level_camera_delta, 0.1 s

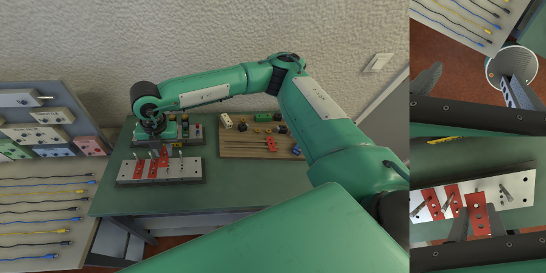R -135 433 308, 0 100 0, 100 0 6, 29. L -532 266 77, 0 100 0, 94 0 34, 110. Base. Head -20 49. Camera 555, 0 75 66, 100 0 0

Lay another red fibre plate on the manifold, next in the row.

R500508501500500500471 L500500500500500500500 B500500500
